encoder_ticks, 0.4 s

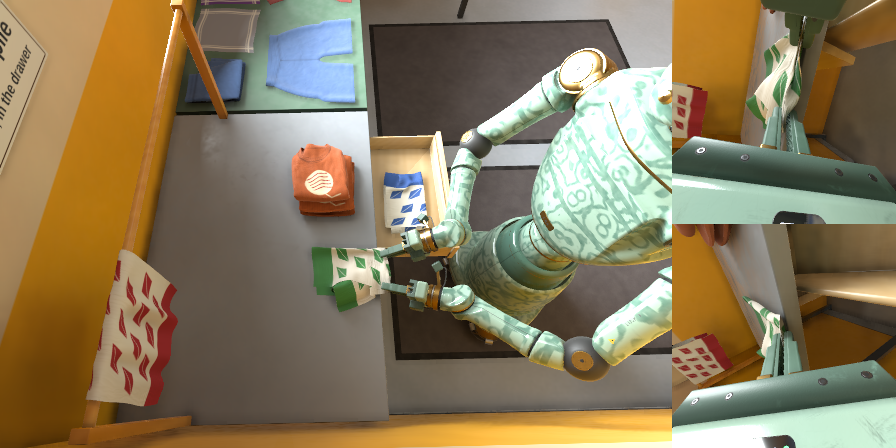R joints 43 11 -67 82 -2 -80 17, 602 -55 818, 88 -10 -46, -45 12 -89, 3. L joints 59 25 -90 75 -35 -28 31, 629 42 816, 81 -51 -31, -31 8 -95, 9. Torso joints 312. Base. Camera 835 285 1896, -10 -40 -91, -97 26 -1
2539,2172,1289,2975,2022,1135,2242,3,2719,2336,1026,2907,1655,1732,2403,9,312,0,0,2048

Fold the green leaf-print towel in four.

2540,2171,1338,3045,2107,1063,2186,0,2847,2371,919,3005,1941,1686,2295,7,312,0,0,2048
